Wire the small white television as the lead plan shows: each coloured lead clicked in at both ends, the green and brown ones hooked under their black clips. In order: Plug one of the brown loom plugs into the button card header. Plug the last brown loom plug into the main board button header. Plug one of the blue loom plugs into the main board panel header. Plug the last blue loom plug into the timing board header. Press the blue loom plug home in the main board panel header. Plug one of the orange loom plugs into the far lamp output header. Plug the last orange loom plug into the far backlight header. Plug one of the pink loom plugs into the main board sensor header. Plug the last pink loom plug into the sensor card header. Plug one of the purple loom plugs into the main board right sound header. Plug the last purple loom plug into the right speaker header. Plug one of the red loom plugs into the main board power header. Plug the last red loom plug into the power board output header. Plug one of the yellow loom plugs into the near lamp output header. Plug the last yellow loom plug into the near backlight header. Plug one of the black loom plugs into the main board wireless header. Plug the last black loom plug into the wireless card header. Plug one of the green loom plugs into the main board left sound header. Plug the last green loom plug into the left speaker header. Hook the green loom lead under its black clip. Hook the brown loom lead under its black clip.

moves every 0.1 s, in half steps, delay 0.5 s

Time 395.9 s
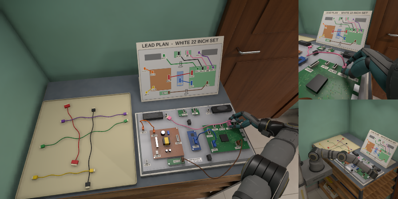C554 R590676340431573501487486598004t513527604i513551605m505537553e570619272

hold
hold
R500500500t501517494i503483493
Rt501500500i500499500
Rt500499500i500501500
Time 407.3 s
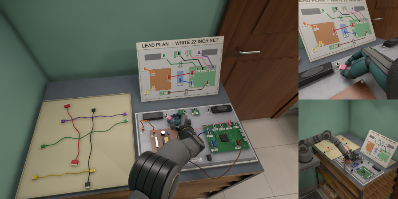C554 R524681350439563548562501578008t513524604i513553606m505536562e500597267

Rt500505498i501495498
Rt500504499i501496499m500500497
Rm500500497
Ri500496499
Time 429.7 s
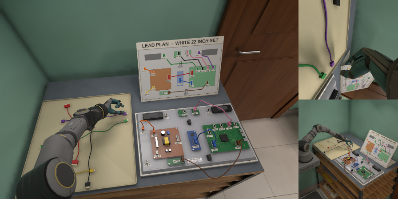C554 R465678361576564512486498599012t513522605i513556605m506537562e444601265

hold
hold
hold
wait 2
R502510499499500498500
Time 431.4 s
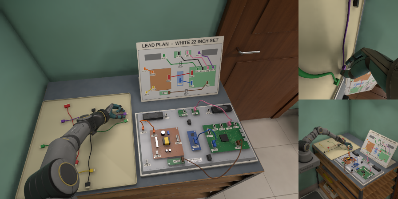C554 R465687361576563513485499599012t512522605i513556605m506537562e443609266

R501500502t500505500i500494500
Rt500505500i500494500
Rt500502500i500496500
Rt501505498i501495498
Rt502509497i502491496m500500497
Rt502510497i502490496
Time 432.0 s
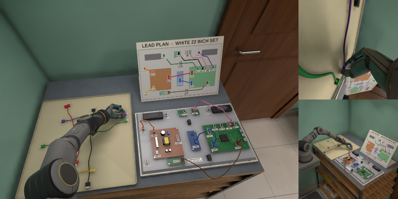C554 R465687361576563513484499599006t512526605i513552606m506537562e443609266

Rt501511497i502489497
Ri501490497m500500497
Ri502489496
Rm500500497
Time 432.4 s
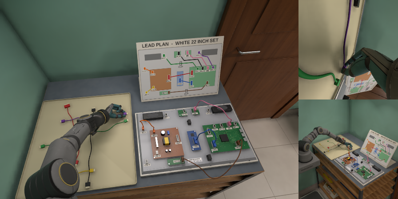C554 R465687361576563513484499599003t512528605i513549606m506537562e443609267

Rt501508497i501492497
Rt501509497i501491497m500500498
R502496499t501511496i501489496m500500498
R502486499t501509497i501491497m500500498
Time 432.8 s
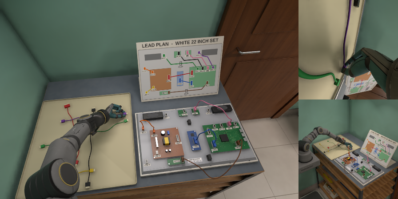C554 R465687361576563513484499599002t512528605i513549606m506537559e443609267

R503472501t501506498i501494498m500500498
R501458502t501505499i501495499m500500499
R502458499m500500501
hold
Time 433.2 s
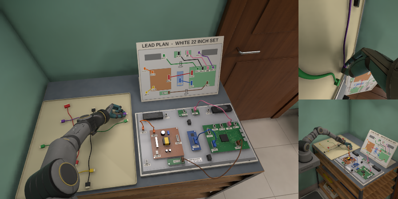C554 R465687361576563513484499599002t512528604i513549605m506537556e443609267

R502486499i501494498
hold
hold
hold
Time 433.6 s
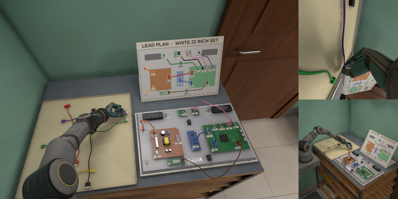C554 R465684361576563513484499599003t512528604i513549606m506537554e443606266

hold
hold
hold
R490464499500500507500t501510497i501491497
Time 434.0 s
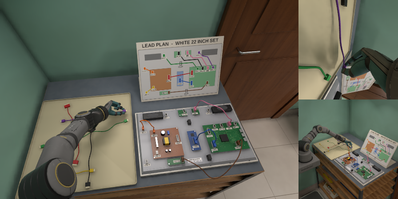C554 R465680361576563513484499599003t513528605i514549606m506537555e444604265

R479430496498500513500t501511496i501489496m500500499
R469400496497502518500t501512496
R466392495498502520500t501511497i502489496m500500498
R456390494496502521500
R446388493497502523500
R436388492496502524500
R428390490496502524500
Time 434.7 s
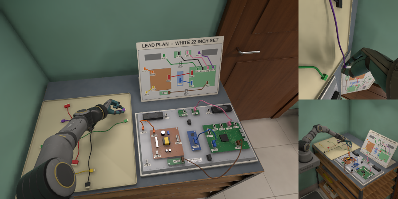C554 R464676361574566513484498599002t513528604i513549606m506537555e444600264

R420398488494502525500
R414404487494502525500
R409412486497502525500
R406420485497500525500
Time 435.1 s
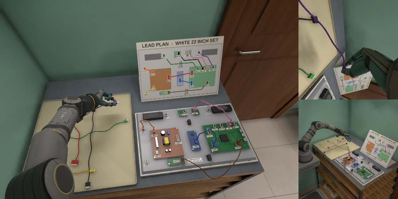C554 R457659360566574511486498599002t512528604i513549605m506537553e449589260

R409434486497500523500
R416448486496500521500
R422462484497502518500
R428468483496502517500
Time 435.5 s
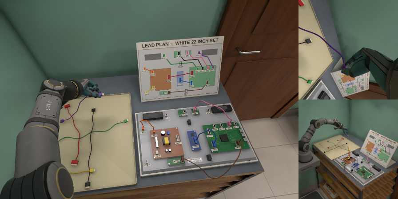C554 R441640358554584508487498599002t512528605i513549605m506537553e451583257

R431472479498502515500
R437476478498500515500
R457484484
hold
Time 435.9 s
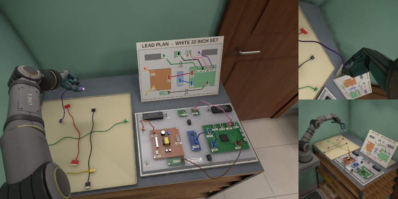C554 R426629356543590507488498599002t512528605i513549605m506537553e449586258

R495496496499500503500
hold
hold
hold
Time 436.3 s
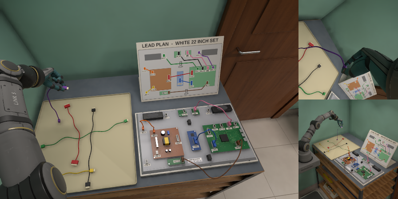C554 R415625353536593505489499599002t512528605i513549605m506537553e446588258

R503494501
R506490501
R512482500
R517474501499500503500
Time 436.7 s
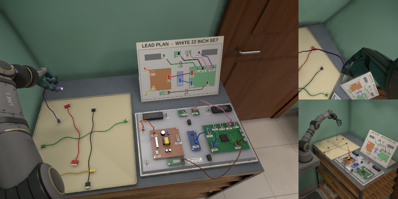C554 R412624351533594505489499599002t512528605i513549605m506537553e445589258

R524466501
R532460502500500504500
R542456503500502504500
R551454504499502506500
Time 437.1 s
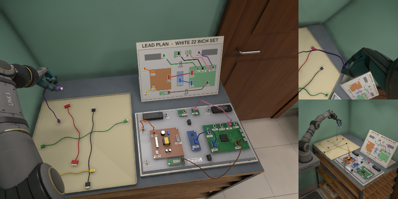C554 R412624351533594505489499599002t512528605i513549605m506537553e445589258

R561452505
R572452507499500506500
R581456506499500506500
R592462505499500506500
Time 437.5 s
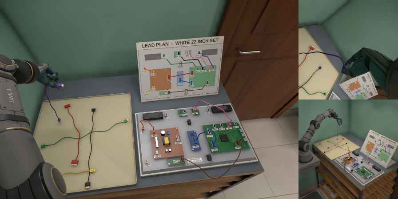C554 R416618352532595505489498599002t512528605i513549605m506537553e448585257

R600470502499500506500
R606478501499500506500
R612488499499500506500
R614494498
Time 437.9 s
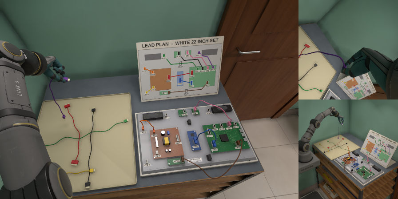C554 R426611352529596504489499599002t512528605i513549605m506537553e455580256

R617498499499502506500
R616498497
R618498498
R617498496499500503500
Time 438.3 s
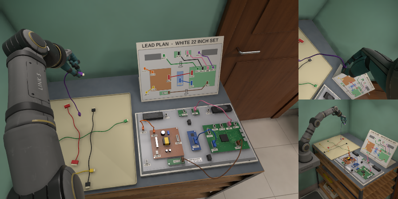C554 R440606353526596504489499599002t512528605i513549605m506537553e461575253

R617498499500500504500
R616500497499500506500
R616500497
R616500497
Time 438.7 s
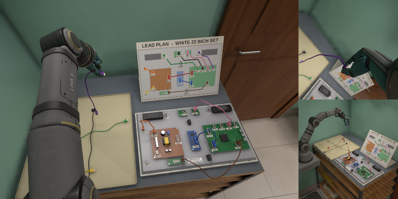C554 R458606352523597504490499599002t512528605i513549605m506537553e470570249

R616498497
R616500497499500503500
R616500494
R615500493
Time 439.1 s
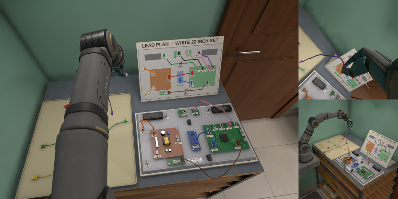C554 R478606351521598503490499599002t512528605i513549605m506537553e476567246

R615500488t502512496
R612502483t502513496i502489496
R607506479501500502500t502511496
R602510475t502512496
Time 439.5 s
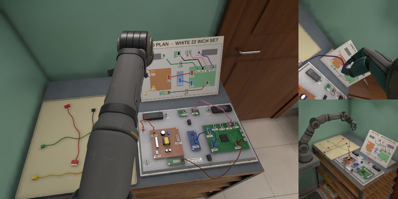C554 R496606351520598503490499599002t512528605i513549605m506537553e483568246

R595514472499500503500t502511496
R586516473499502503500
R575520473
R564520475499500503500
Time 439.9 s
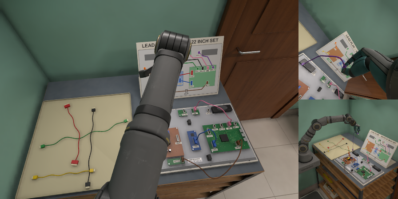C554 R515606349519598503490499599002t512528604i514549605m506537553e490570247

R553522475499500503500
R542522477e524504485
R531522478
R521520485
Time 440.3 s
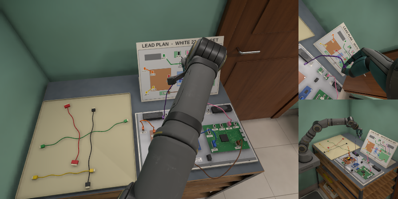C554 R531608344518598503490499599002t513528604i514549606m506537553e496571247

R513516490
R507514496
R503510498
hold
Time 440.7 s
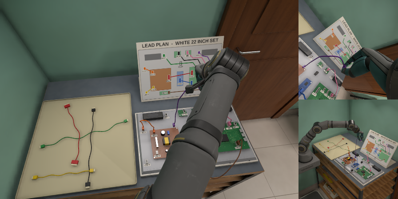C554 R541611340516599502490499600002t513528604i514549606m506537553e500572245

hold
hold
hold
hold
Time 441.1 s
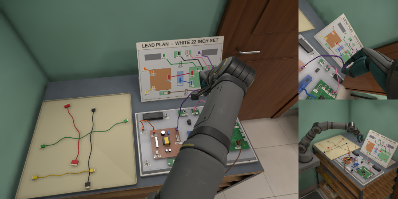C554 R544615337516599502490499600002t513528604i514549606m506537553e502572243

hold
hold
hold
hold
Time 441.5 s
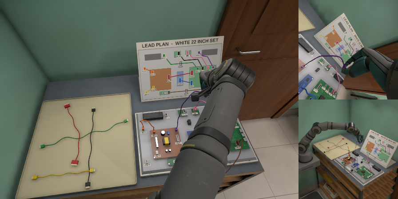C554 R544615337516599502490499600002t513528604i514549606m506537553e502572243

R498500501
R496500500 B500499500
R494500501 B500498500
R493500500 B499497500
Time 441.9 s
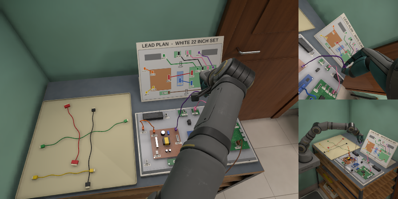C554 R544615337516599502490499600002t513528604i514549606m506537553e502572243

R491500501 B499496500
R488498500 B499495500
R488498503 B499494500
R485500502 B499494500
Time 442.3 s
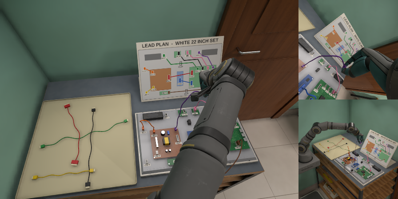C554 R544615337516599502490499600002t513528604i514549606m506537553e502572243

R484500501 B499493500
R480500503 B498493500
R479500504 B498492500
R478500502 B498491500
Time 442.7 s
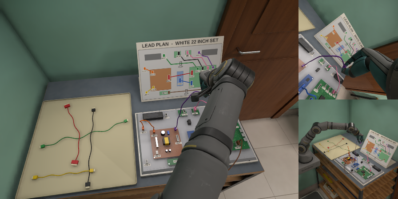C554 R544615337516599502490499600002t513528604i514549606m506537553e503571243

R475500501 B498490500
R475500501 B498489500
R471498502 B498489500
R470498504 B498488500
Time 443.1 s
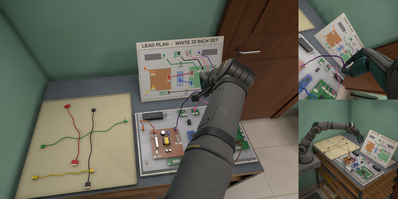C554 R544615337516599502490499600002t513528604i514549606m506537553e505570242

R469500503 B497488500
R469500503 B497487500
R466498502 B497487500
R464498503 B497486500
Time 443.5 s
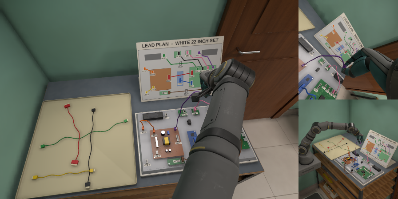C554 R544615337516599502490499600002t513528604i514549606m506537553e506569241

R463500504 B497485500
R462500502 B497485500
R461500505 B497485500
R460500504 B497484500
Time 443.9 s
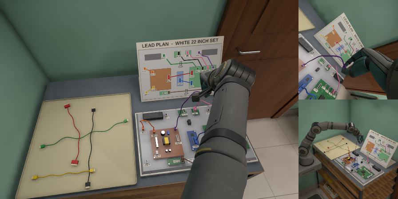C554 R544615337516599502490499600002t513528604i514549606m506537553e509568239

R460498504 B497483500
R460500504 B497483500
R457500503 B496483500
R455500504 B496483500
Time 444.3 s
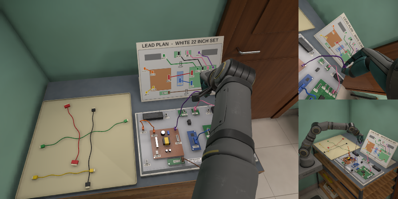C554 R544615337516599502490499600002t513528604i514549606m506537553e513567238

R455498504 B496483500
R455498504 B497483500
R454500505t503511497 B497482500
R454500502 B497482500
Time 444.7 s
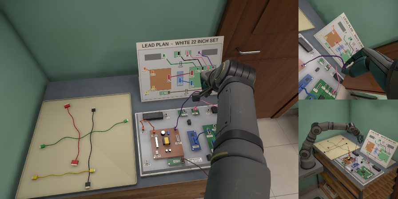C554 R544615337516599502490499600002t513528604i514549606m506537553e518565236

R454500502 B496482500
R454498502 B496482500
R453500503 B496482500
R454500505 B496482500
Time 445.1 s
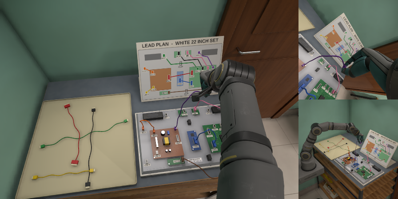C554 R544615337516599502490499600002t513528604i514549606m506537553e523564235

R454500505 B496482499
R454498505 B497482499
R455500504 B497482500
R454500505 B496482500
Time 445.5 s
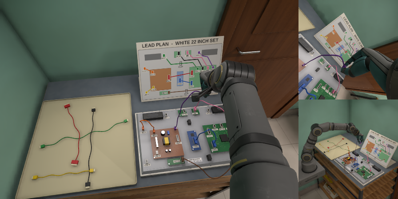C554 R544615337516599502490499600002t514528604i514549606m506537553e528564233

R455500504t500511497 B496483500
R457498503 B497483500
R455500504 B497483500
R458500505 B496483500
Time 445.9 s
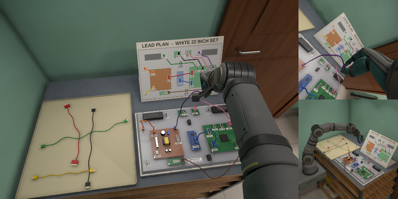C554 R544615337516599502490499600002t514528604i514549606m506537553e532563233

R459500502 B496484500
R462498502 B497484500
R460500504 B497485500
R463500504 B497485500
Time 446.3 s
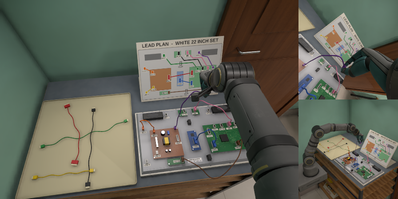C554 R544615337516599502490499600002t513528605i514549606m506537553e539563232

R462500502 B497486500
R464498503 B497486500
R465500505 B497486500
R467500504 B498487500
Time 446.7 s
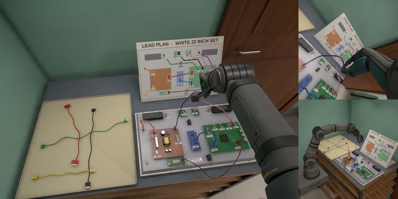C554 R544615337516599502490499600002t513528605i514549606m506537553e544563232

R469500503 B498488500
R469500503 B498488500
R471500502 B497488500
R476500503 B498489500
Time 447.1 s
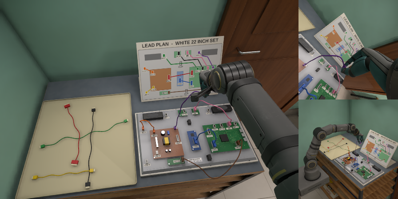C554 R544615337516599502490499600002t513528605i514549606m506537553e547564232

R476498503 B498490500
R476498503 B498491500
R478498502 B498492500
R479500501 B498493500
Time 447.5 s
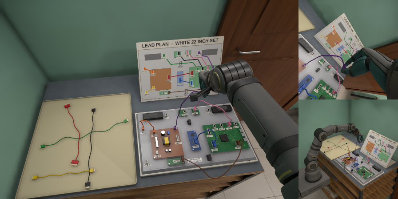C554 R543615337516599502490499600002t513528605i514549606m506537553e551564233

R482500502 B499493500
R485500502 B499494500
R488500503 B499494500
R487500501 B499495500
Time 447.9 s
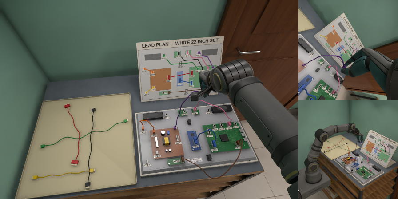C554 R544615337516599502490499600002t513528605i514549606m506537553e554564233

B499496500
R494500501 B499497500
R494500501
B500499500
